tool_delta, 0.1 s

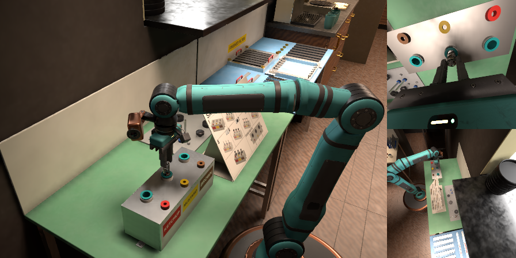R -71 668 834, 0 100 0, -50 0 -87, 22. Base. Camera 1666, 2 54 84, 100 -3 0

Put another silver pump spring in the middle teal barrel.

R500500508500500500478 B500500500
